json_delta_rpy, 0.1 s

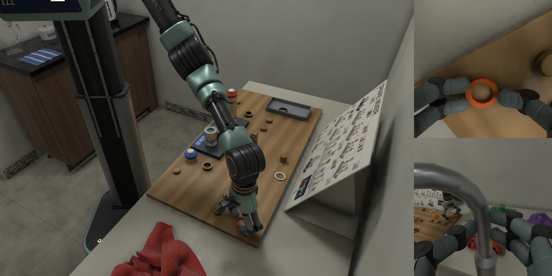R 605 -31 367, 14 97 -17, 99 -15 0, 13, tips 0 -15 144, 12 15 145, -12 14 145. L 454 542 18, 0 0 -100, -86 -51 0, 28, tips 0 23 128, 12 -22 130, -12 -23 130. Base. Camera 933 485 717, -77 -4 -64, -3 100 -3

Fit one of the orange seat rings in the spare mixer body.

{"right": {"grip": 0.00}, "left": {"position": {"x": 0.1, "y": 0.0, "z": 1.1}, "grip": 0.10, "middle": {"middle_x": 0.0, "middle_y": 1.3, "middle_z": 0.5}}}
